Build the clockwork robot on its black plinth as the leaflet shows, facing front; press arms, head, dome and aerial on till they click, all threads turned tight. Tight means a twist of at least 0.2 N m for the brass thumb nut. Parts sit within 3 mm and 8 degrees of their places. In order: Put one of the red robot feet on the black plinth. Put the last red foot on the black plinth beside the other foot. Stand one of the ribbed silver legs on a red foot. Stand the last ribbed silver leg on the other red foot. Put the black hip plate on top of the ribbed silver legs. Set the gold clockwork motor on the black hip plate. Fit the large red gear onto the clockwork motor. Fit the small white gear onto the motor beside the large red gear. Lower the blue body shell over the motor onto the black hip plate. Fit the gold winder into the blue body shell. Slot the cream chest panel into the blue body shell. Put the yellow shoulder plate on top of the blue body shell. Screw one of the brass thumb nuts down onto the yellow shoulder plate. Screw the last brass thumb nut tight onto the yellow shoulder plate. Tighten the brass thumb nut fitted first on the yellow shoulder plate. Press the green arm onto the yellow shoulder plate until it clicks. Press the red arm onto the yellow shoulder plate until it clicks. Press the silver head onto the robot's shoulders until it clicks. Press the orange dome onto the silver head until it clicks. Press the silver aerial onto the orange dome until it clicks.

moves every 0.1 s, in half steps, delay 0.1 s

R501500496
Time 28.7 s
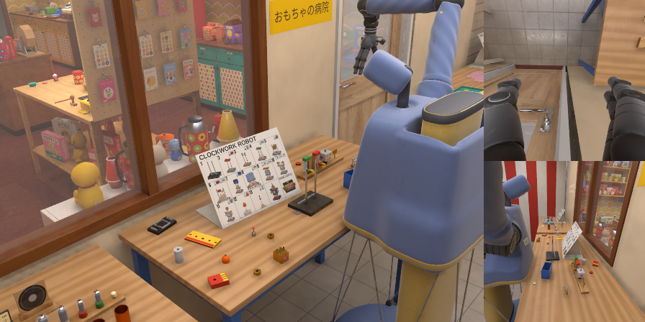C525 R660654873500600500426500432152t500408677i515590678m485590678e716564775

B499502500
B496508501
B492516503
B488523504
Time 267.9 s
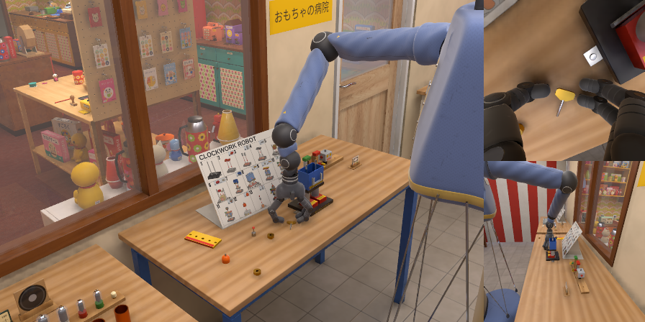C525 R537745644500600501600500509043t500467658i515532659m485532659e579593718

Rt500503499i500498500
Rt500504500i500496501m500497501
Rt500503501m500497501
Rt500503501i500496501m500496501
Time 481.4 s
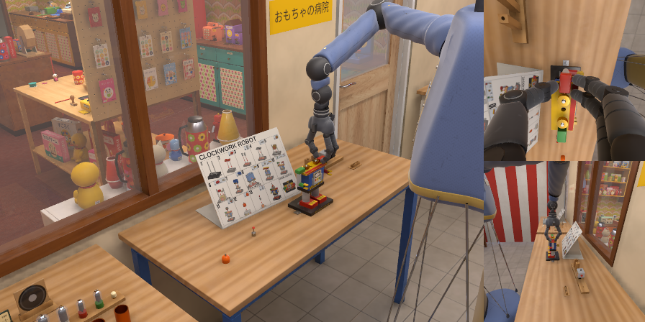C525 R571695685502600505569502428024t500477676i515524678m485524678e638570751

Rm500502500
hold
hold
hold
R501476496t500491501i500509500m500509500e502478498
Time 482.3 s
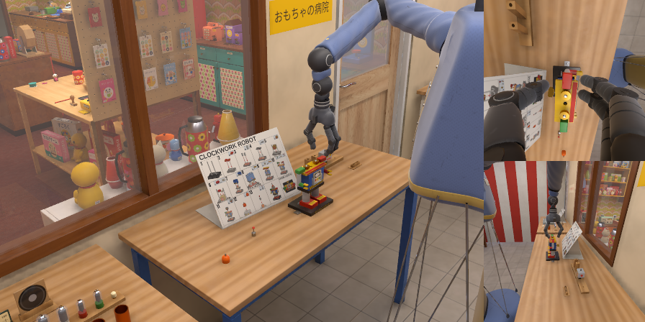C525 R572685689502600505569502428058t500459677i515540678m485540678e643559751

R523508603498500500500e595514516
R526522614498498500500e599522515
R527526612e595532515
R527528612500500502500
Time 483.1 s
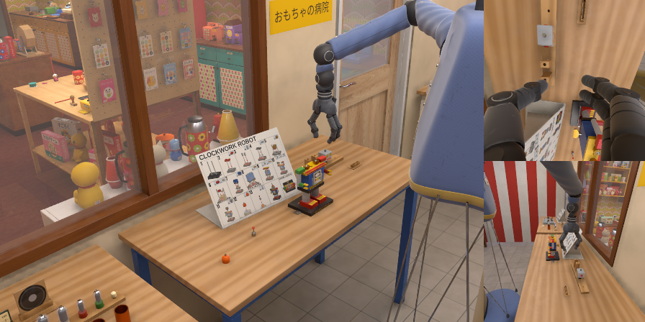C525 R583695737501600501570500429060t500458677i515540678m485540678e677568755

R525550604
R517554583502500502500
R514556560
R509548535
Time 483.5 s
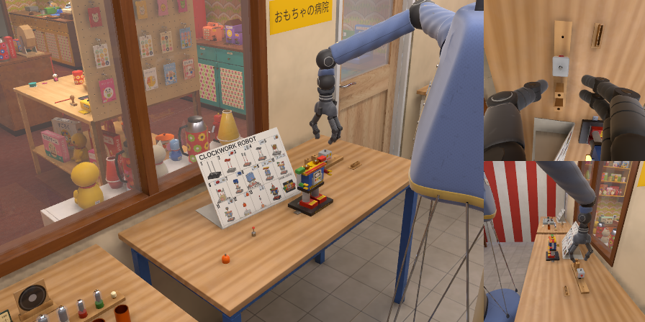C525 R588707759501600499570499429060t500458677i515540678m485540678e683572755

R503536513
R500522502502500502500
hold
hold
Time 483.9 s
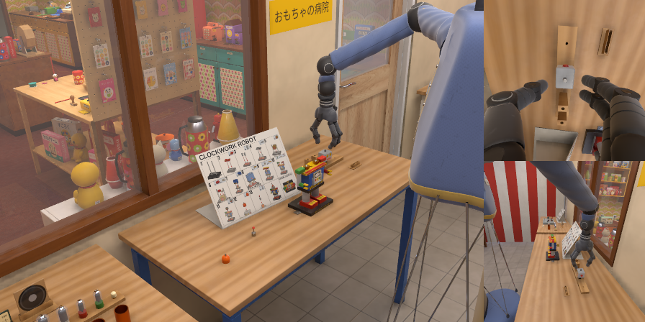C525 R589714763500600500570500429060t500458677i515540678m485540678e682575755

hold
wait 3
R499500496
hold
hold
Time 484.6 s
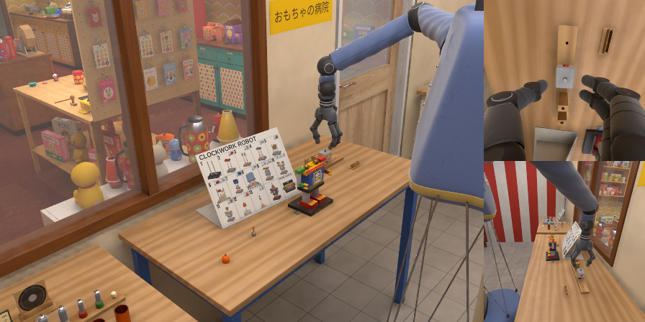C525 R589714762500600500570500429060t500458677i515540678m485540678e682575755

hold
R502518498
R502536498
R502546498500500498500
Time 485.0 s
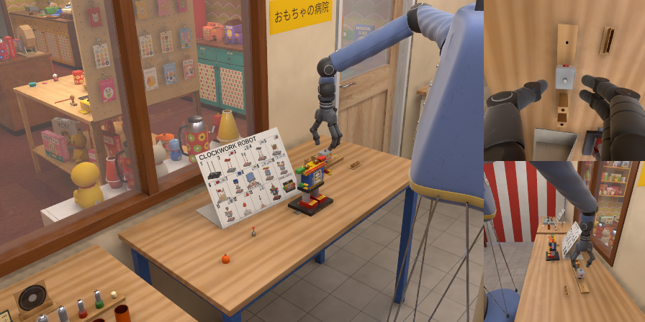C525 R589718762500600500570500429060t500458677i515540678m485540678e681577755

R502546498
R500536498
R503524497
R500510498
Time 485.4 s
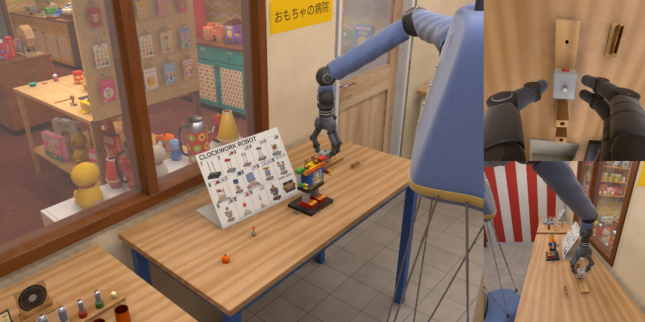C525 R589726763501600500570499429060t500458677i515540678m485540678e677580755

hold
R500500498
hold
Rt500505500i500496500m500495500
Ri500495500
Rt500506500i500495500m500495500
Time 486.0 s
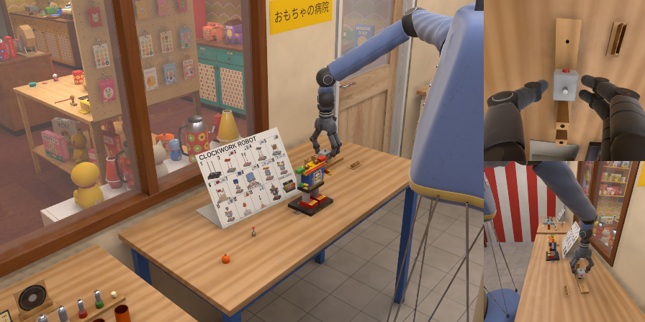C525 R589726763501600500570500429053t500461677i515538678m485537678e677580755

Rt500506500i500495500m500494500
Rt500506500i500495500m500494500
Rt500506500i500495500m500494500
Rt500506500i500495500m500494500
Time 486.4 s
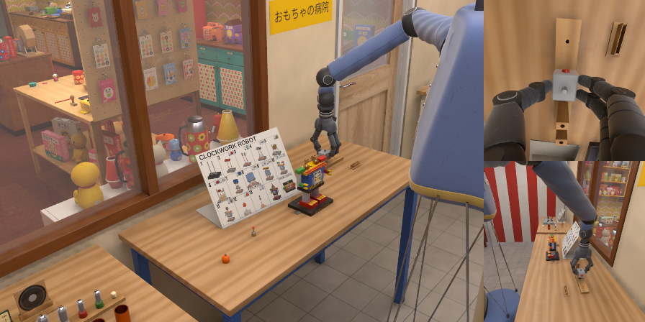C525 R589726763501600500570500429042t500467677i515533678m485532678e677580755

Rt500502499i500499499m500498499
Rt500512496i500492498m500491497
Rt500522492i500484495m500483494
Rt500529488i500478493m500477492
Rt500528489
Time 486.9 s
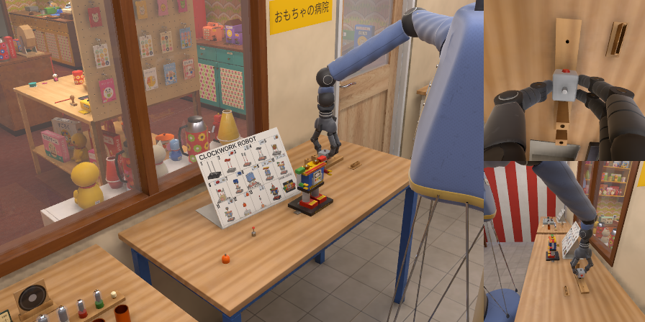C525 R589726763501600500570500429038t500470676i515531678m485530678e677580755

Ri500478493
Rm500477493
hold
R501494496
R501474496
R501446494
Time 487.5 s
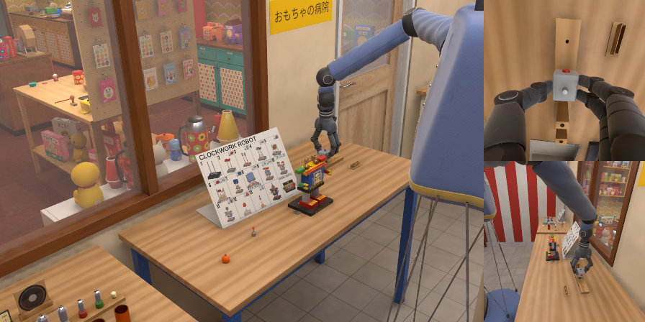C525 R589725762501600500570500429037t500470676i515531678m485530678e677580755

R496416481
R488398461
R480398434
R474410411e490470500
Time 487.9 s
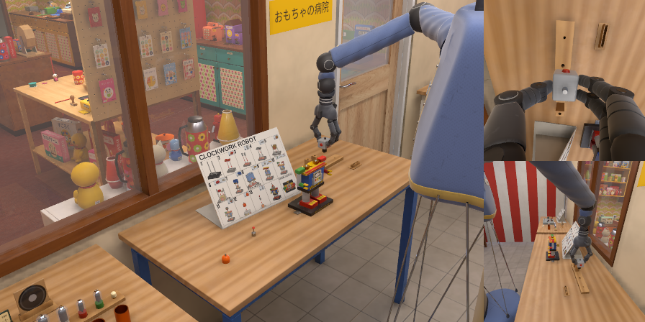C525 R586704754500600500570501429037t500470676i515531678m485530678e684574755

R469424397e469466499
R467436388e457472501
R464444384e445476500
R463450379e434476500
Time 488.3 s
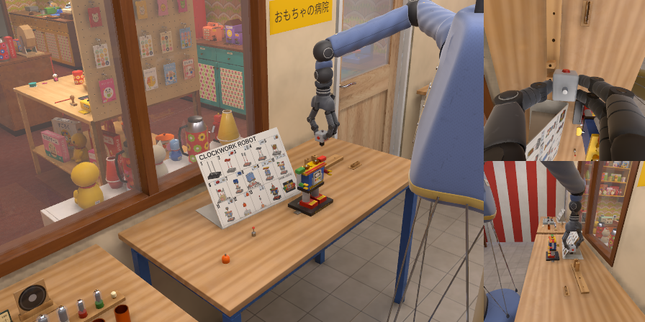C525 R578688731500600501570501429037t500470676i515531678m485530678e676567755

R463456377e425476496
R463456377e418472492
R463456377e412476489
R463458377498498500500e409472486
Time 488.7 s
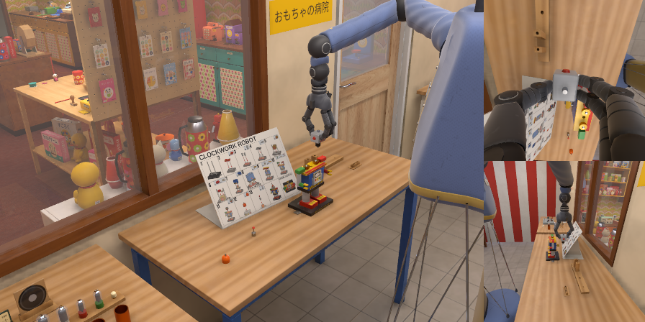C525 R570678705500600501570500429037t500470676i515531678m485530678e658561754

R465468380e400460478
R466478384e394444469
R471496399e404462469
R477514419
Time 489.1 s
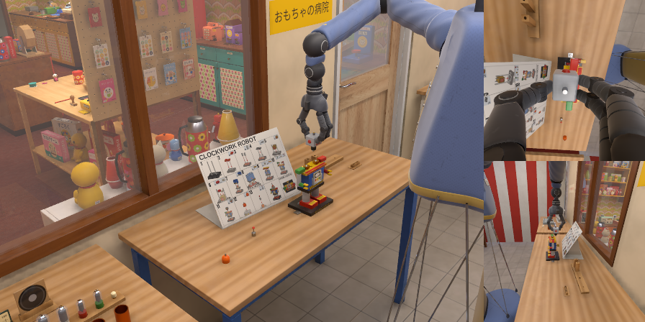C525 R563673683501600501571500429037t500470676i515531678m485530678e640553749

R486526450
R494528478
R500518490
R501506494
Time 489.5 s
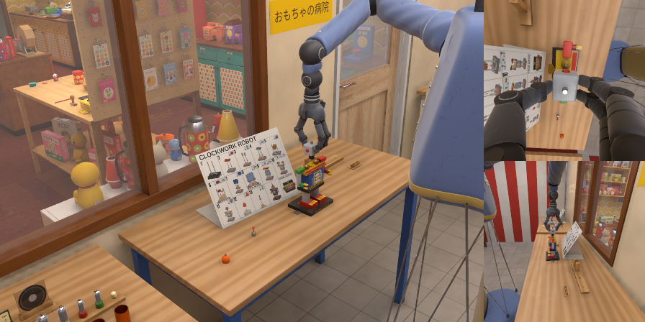C525 R560679674501600500571499429037t500470676i515531678m485530678e627555746

R501502496
hold
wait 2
R501500496
hold
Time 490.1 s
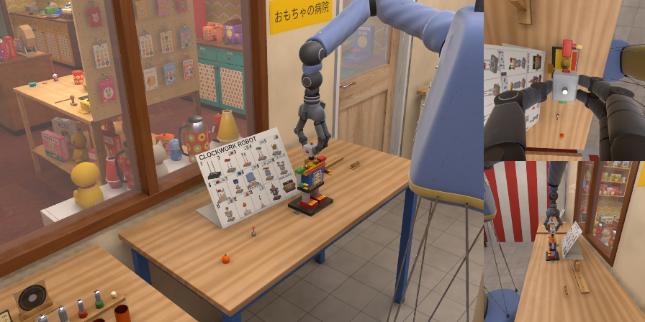C525 R560679674501600500571499429037t500470676i515531678m485530678e628555746

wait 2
R501510496
R501522496
R501522496
R501518496
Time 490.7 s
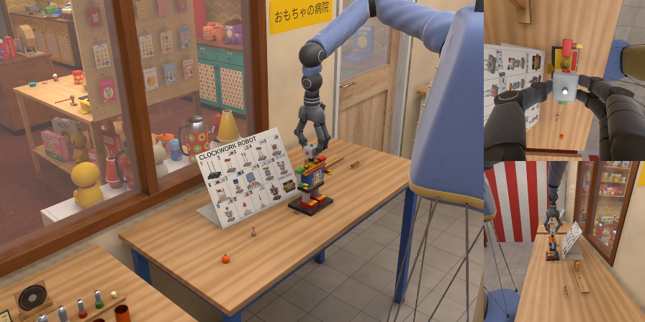C525 R560681674501600500571499429037t500470676i515531678m485530678e627557746

R501514496
R501510496
R501508496
R501508496
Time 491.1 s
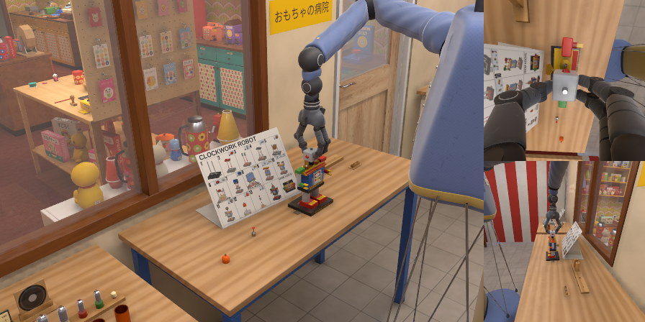C525 R560685674501600500571500429037t500470676i515531678m485530678e626559746

R501506496
hold
hold
R500506498
R500510498
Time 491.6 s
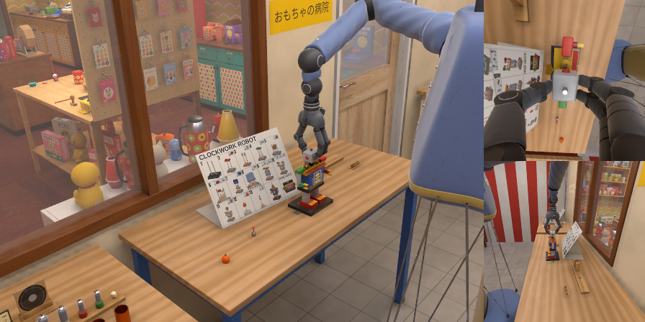C525 R560685674501600500571500429037t500470676i515531677m485530678e625559746

R503514497
R503516497
R502518498e495504497
R502522498
